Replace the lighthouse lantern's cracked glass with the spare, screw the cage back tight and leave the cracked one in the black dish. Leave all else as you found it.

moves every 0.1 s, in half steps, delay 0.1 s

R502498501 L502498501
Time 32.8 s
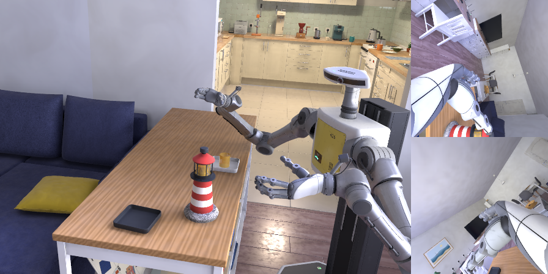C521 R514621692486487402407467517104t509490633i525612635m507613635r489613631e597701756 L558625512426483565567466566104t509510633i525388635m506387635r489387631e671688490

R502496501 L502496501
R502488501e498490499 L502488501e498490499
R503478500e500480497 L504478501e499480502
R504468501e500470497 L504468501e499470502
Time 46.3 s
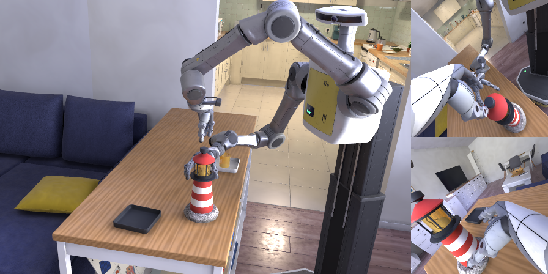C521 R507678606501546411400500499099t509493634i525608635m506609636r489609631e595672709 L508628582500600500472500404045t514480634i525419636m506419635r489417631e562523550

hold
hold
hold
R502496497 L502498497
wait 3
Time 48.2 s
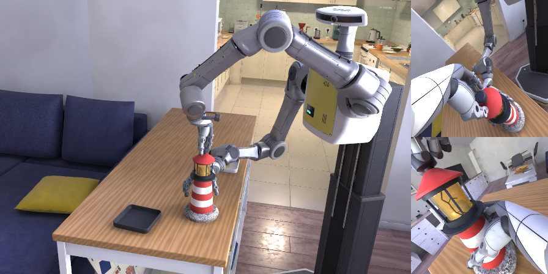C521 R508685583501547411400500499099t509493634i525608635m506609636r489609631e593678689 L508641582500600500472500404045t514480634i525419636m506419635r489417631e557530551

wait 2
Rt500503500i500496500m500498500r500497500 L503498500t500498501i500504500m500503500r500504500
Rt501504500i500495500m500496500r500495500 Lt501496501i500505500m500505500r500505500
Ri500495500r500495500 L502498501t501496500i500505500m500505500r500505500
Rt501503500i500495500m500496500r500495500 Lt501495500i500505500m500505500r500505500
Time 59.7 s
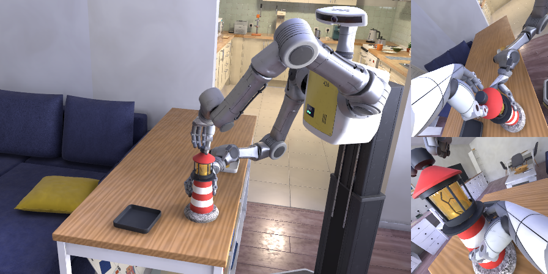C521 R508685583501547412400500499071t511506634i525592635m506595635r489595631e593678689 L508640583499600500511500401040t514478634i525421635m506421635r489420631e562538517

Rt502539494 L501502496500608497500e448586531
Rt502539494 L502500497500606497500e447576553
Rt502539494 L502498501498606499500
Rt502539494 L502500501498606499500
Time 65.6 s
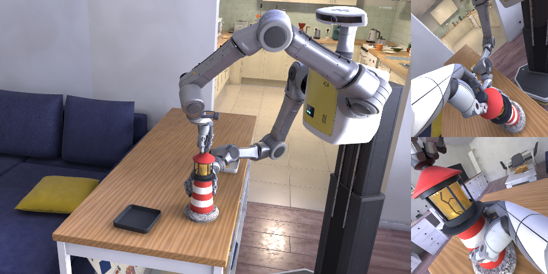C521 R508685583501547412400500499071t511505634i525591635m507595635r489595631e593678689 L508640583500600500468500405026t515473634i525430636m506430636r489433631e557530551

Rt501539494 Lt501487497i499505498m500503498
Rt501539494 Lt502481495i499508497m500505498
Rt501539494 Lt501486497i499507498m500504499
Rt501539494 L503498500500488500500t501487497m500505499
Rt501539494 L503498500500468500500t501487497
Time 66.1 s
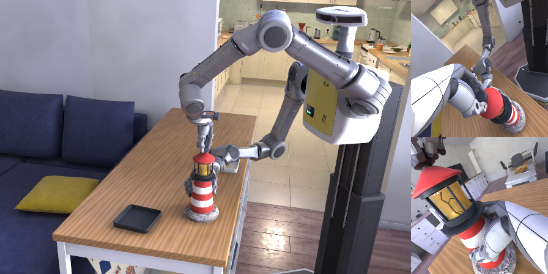C521 R508685583501547412400500499071t511505634i525591635m507595635r489595631e593678689 L508640583500600500469500405024t515470634i525430635m507430635r489435631e557530551

Rt501539494 L503498500500440500500t501487496
Rt501539494m500489499 L503498500500412500500t501486496i499508498
Rt501539494 L503498500500396500500t501483496i499509498m500506498
Rt501539494 L503498500500390500500t501481495i499510498
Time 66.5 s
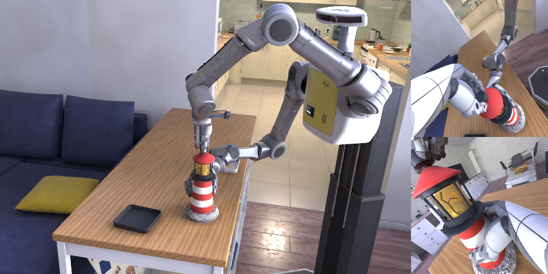C521 R508685583501547412400500499071t511506634i525591635m507595635r489595631e593678689 L508640583500600500521500402024t515471634i525430635m507431635r489435631e563521549

Rt501539494 L503498500500390500500t502480494i498510497
Rt501539494 L502498501500392503500t502480494
Rt501539494 L502498501500390503500t502480494e505504449
Rt501539494 L504498498500390500500t502480494m499506498e493520455
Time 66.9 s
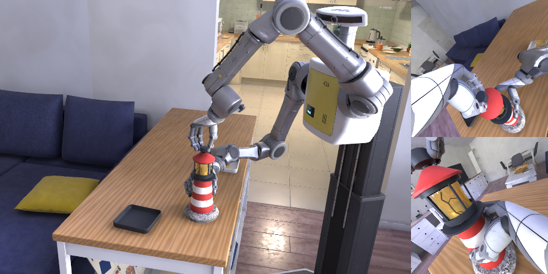C521 R508685583501547412400500499071t511506634i525592635m507595635r489595631e593678689 L508639583500600500586500449023t515471634i525431635m507431635r489435631e567517543

Rt501539494 L503498500500390500500t502480494
Rt501539494 L502498501500390500500t502480495
Rt501539494 L502498501497392500500t501481495
Rt501539494 L502498501497390500500t501481494
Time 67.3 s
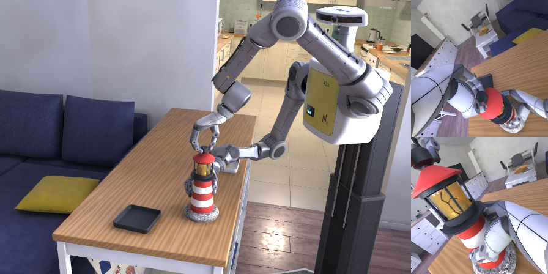C521 R508685583501547412400500499071t511505634i525591635m507595635r489595631e593678689 L508639582500600501596500529023t515470634i525430635m506431635r489435631e563521549

Rt501539494 L502498501500390500500t501481494
Rt501539494 L503498500500390500500t501481494e470540555
Rt501539494 L503500500500392500500t501481494i499511497
Rt501539494 L502500501500392500500t501481494
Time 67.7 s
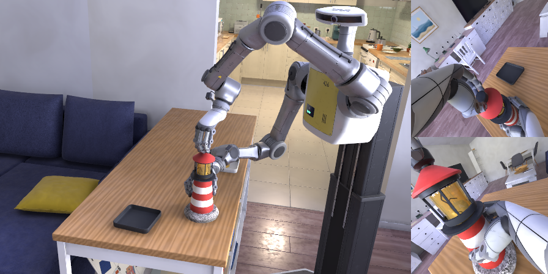C521 R508685583501547412400500499071t511505634i525591635m507595635r489595631e593677689 L508639583500600500543500590023t515470634i525430635m506431635r489435631e558528561

Rt501539494 L500498500500390500500t501481494e462574502
Rt501539494 L501498498500390500500t501481494m500507497
Rt501539494 L501500498500392500500t501481494e466582475
Rt501539494 L503500500500392500500t501481494
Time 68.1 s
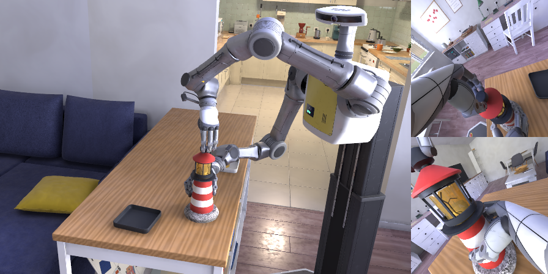C521 R508685583501547412400500499071t511505634i525591635m507595635r489595631e593678689 L508639583500600499463500593023t515470634i525430635m506431635r489435631e550543559

Rt501539494 L501500498502390501500t501481494
Rt501539494 L501500498502390501500t501481494
Rt501539494 L501500498502390501500t501481494
Rt501539494 L502500497502390501500t501481494
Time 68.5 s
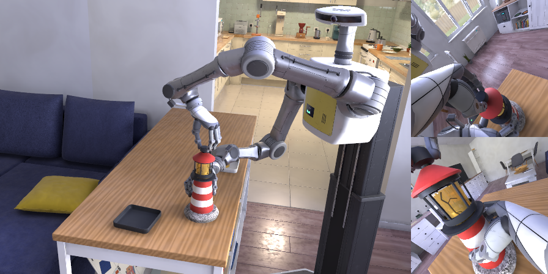C521 R508685583501547412400500499071t511505634i525591635m507595635r489595631e593678689 L508639583500600499407500536023t515470634i525430635m506431635r489435631e547554550

Rt501539494 L502500497502390501500t501481494
Rt501539494 L502500497503390502500t501481495e516500417
Rt501539494 L502498497503388502500t501480494m500506498
Rt501539494 L502498497502390501500t501480494
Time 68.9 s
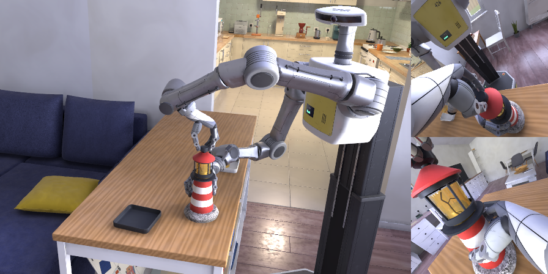C521 R508685583501547412400500499071t511505634i525591635m507595635r489595631e593678689 L508639583500600499410500456023t515470634i525431635m506431635r489435631e550554533

Rt501539494 L502500497502390501500t501480494
Rt501539494 L502500497503390502500t501480494e548468414
Rt501539494 L504498498502388504500t501480494
Rt501539494 L504498498500388503500t501480494
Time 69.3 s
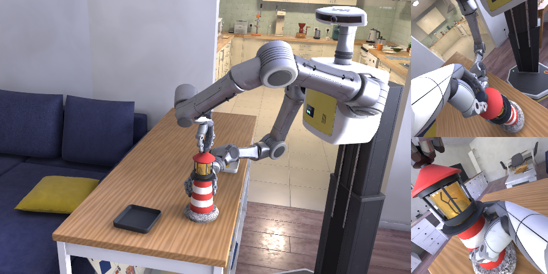C521 R508685583501547412400500499071t511505634i525591635m507595635r489595631e593678689 L508639583501600499471499404023t515470634i525431635m506431635r489435631e560546516

Rt501539494 L503500500502388504500t501480494
Rt501539494 L503500500502390504500t500480494
Rt501539494 L503498500500390503500t501480494
Rt501539494 L502498501499390502500t500480494
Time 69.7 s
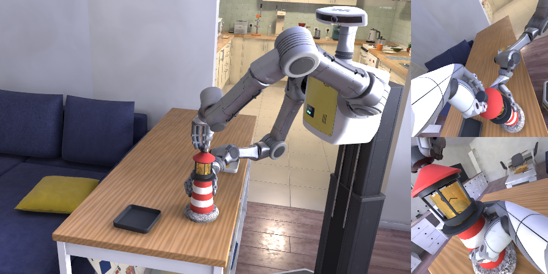C521 R508685583501547412400500499071t511505634i525591635m507595635r489595631e593678689 L508639583501600500551500414023t515470634i525431635m506431635r489435631e568534512

Rt501539494 L503498502499390502500t500480494e497448562
Rt501539494 L502498501498390503500t500480494e487470559
Rt501539494 L500498500498390503500t500480494e475500548
Rt501539494i498479497 L503498500496390502500t500480494e466510557
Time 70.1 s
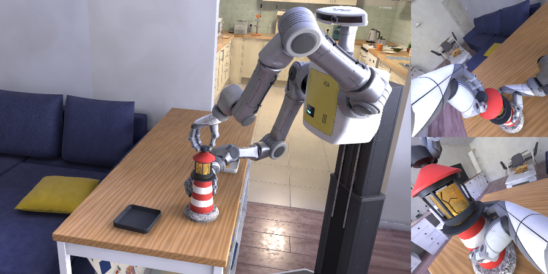C521 R508685583501547412400500499071t511506634i525592635m507595635r489595631e593678689 L508639583501600502598499480023t515470634i525431635m506431635r489435631e566527523

Rt501539494 L504500501494390501500t500480494
Rt501539494 L503500502494390501500t500480494
Rt501539494 L502498501496390499500t500480494e473496616
Rt501539494 L502498501496390499500t500480494
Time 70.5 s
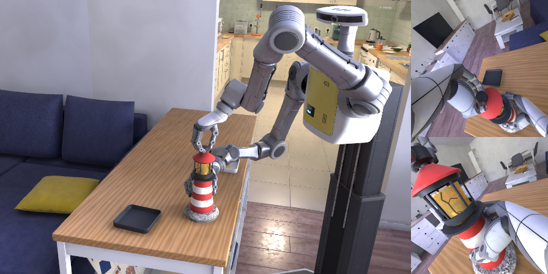C521 R508685583501547412400500499071t511505634i525592635m507595635r489595631e593677689 L508639582500600502581499558023t515470634i525431635m506431635r489435631e560527542

Rt501539494 L502498501496404499500t500480494
Rt501539494 L502500501496426499500t500480494
Rt501539494 L503498500496446499500t500481495e489514549
Rt501539494 L503496500497462498500t500481495e495506544
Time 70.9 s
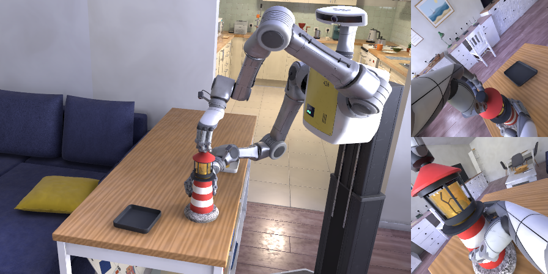C521 R508685583501547412400500499071t511505634i525591635m507595635r489595631e593678689 L508639583500600501529499596023t515470634i525431635m506431635r489435631e557529555

Rt501539494 L503494500498472499500t500481495
Rt501539494 L503492500500480500500t500481494
Rt501539494 L502490497498490499500t500481494
Rt501539494 L501492498497496500500t499487496i499507498m500504498
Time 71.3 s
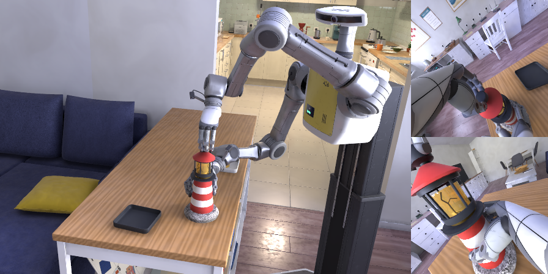C521 R508685583501547412400500499071t511505634i525591635m507595635r489595631e593678689 L508638583500600501510499599023t515470634i525430635m506431635r489435631e557530559

Rt501539494 L503496500t499488497
Rt501539494 L503498500500500500500t499488497
Rt501539494 Lt499487497
Rt500520499i499489499m500494500r500497500 L501492498t499487497
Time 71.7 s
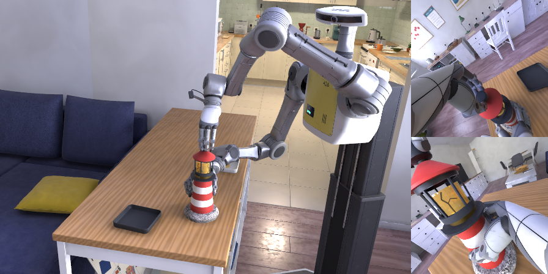C521 R508685583501547412400500499071t511505634i525591635m507595635r489595631e593678689 L508638583500600500509500600024t515470634i525430635m506431635r489435631e557530559

Rt500501500i500500501m500499500r500500501 L501482498t499487497
Rt500499500i500501500m500501500r500501500 L503468500t499487497
L503452500t499487497
R503496510t500501500i500501500m500501500r500501500 L503440500t499486496i499508498
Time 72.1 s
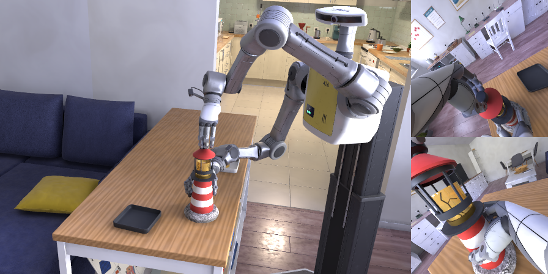C521 R508685583501547412400500499076t511503634i525593636m507596636r489596631e593678689 L508633583500600500509500600024t515470634i525430635m506431635r489435631e559526558

R501490526t500501500i500501500m500502500r500502500 L504434498t499484495i499509497m500505498
R501474546503500500500t499496500i500505500m500505500r500505500 L499434482t499482494i498511497m500506498e522468484
R503452564507500500500t499495500i500508500m500507500r500507500e502490541 L490440453t499481494i498511496e522472466
R504428555514502501500t500497500m500504500r500504500 L484446427t499481494e520478448
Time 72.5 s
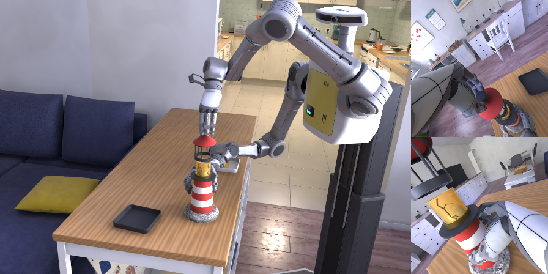C521 R508681590501548412400501500082t510501634i525597636m507600636r489600631e594676695 L507619580500600500509500600023t515469634i525430635m506431635r489435631e564519554

R504404528522502501500i499503500m500501500 L482454413t499482494e521484441
R504396498527502500500t500502500 L484462419t499482495m500507498
R505406479527502500500 L489474440t499482495
R503428465519502501500e430488444 L493484465t499482495
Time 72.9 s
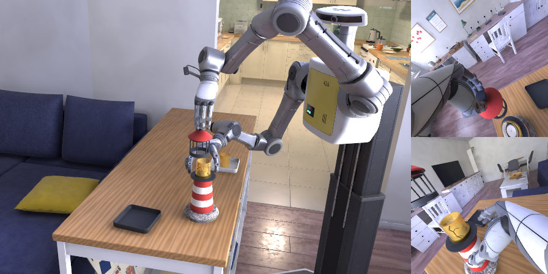C521 R508663596499561421400500502086t510500634i525602636m507602636r489603631e583674691 L503611564501600500509500600023t515469634i525430635m506431635r489435631e568516542

R504460454510502500500 Lt499482495
R505484449 Lt499482494
R503494455502500501500 Lt499482494
R502498467e477492484 L504496501t499482494
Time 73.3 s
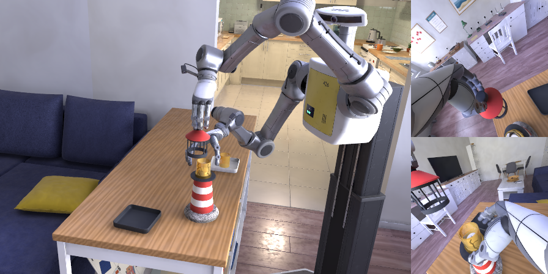C521 R508656586498566425400500503086t510500634i525602636m507602636r489603631e577674681 L502609561500600500509500600023t515469634i525430635m506431635r489435631e568516542

Re482492497 Lt499482495
R502498497 Lt499482495
L503498500t499482495
Lt499482494
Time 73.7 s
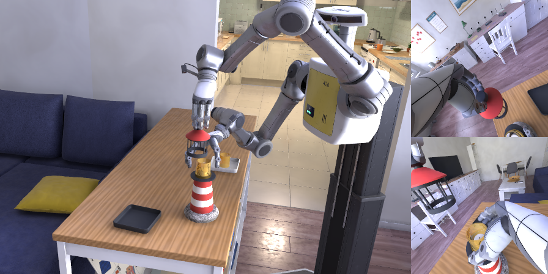C521 R508656583498566425400500503086t510500634i525602636m507602636r489603631e575673681 L502609561500600500509500600023t515470634i525430635m506431635r489435631e569516542

Lt499482494
Lt499482494
Lt499482495
Lt498482495
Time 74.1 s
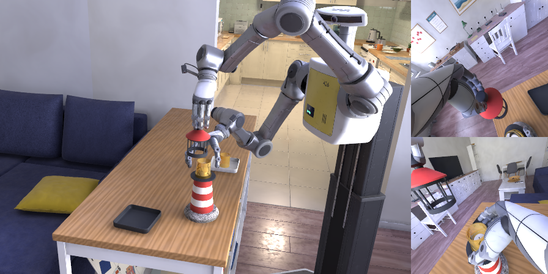C521 R508656583498566425400500503086t510500634i525602636m507602636r489603631e575673681 L502609561500600500509500600023t515470633i525430635m506431635r489435631e569516542

Lt498482495m500507497
Lt498482495
Lt498482494
Rt500503501i500499500m500499500r500499500 Lt498481494
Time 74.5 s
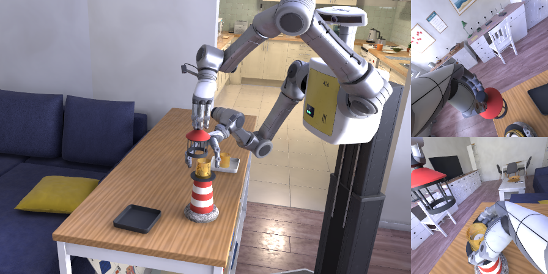C521 R508656583498566425400500503086t510500634i525602636m507602636r489603631e575673681 L502609561500600500509500600023t515470634i525430635m506431635r489435631e568516542

Rt501506501i500496500m500496500r500496500 Lt498481494
Rt501505500m500495500r500495500 Lt498482495
Ri500496500m500495500r500495500 Lt498482494
Rt500502500i500496500m500495500r500495500 Lt498482494
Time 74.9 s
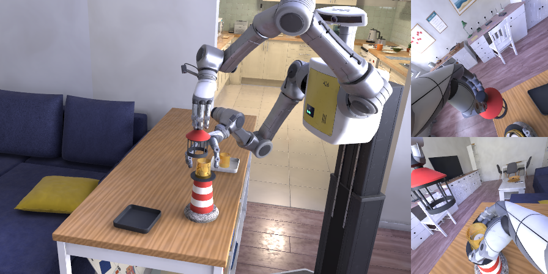C521 R508656583498566425400500503076t511506634i524598636m507598636r489598631e575673681 L502609561500600500509500600023t515470634i525430635m506431635r489435631e568516542

Rt501504500i500496500m500495500r500495500 Lt498482494
Ri500496500m500495500r500495500 Lt498482495
Rt501504500i500496500m500495500r500495500 Lt498482495
Rt501504500i500496500m500495500r500495500 Lt498482495
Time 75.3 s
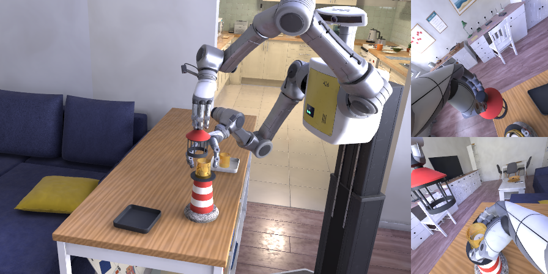C521 R508656583498566425400500503067t512509634i524593636m507592636r489592631e575673681 L502609561500600500509500600023t515470633i525430635m506431635r489435631e568516542

Rt501504500i500496500m500495500r500495500 Lt498481494
Rt501504500i500495500m500495500r500495500 Lt498481494i499511497
Rt501504500i500495500m500494500r499495500 Lt498481494
Rt501504500i500495500m500494500r499495500 Lt498482494
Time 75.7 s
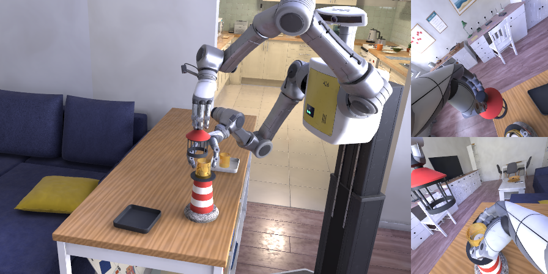C521 R508656583498566425400500503056t513514634i524588636m507585636r489585631e575673681 L502609561500600500509500600023t515470633i525430635m506431635r489435631e568516542

Rt501504500i500495500m500494500r500495500 Lt498482495
Rt500499500i500495500m500500499r500495500 Lt498482495
Ri500495500r500495500 Lt498482495
Ri500498500r500495500 Lt498481495
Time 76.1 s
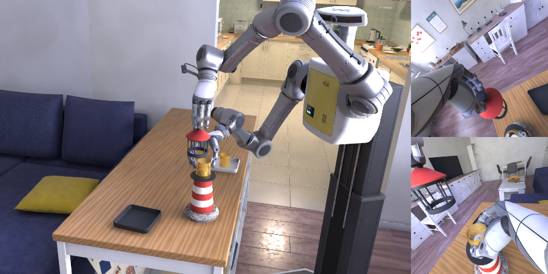C521 R508656583498566425400500503051t513515634i524582636m507583636r489579631e575673681 L502609561500600500509500600023t515470634i526430635m506431635r489435631e568516542

Rt501508500i500498500m500496500r500498500 Lt498481494
Rt501515499i500494499m500494500 Lt498481494
Rt501519497i500490498m500494499 Lt498482494
Rt501518497m500494498 Lt498482495
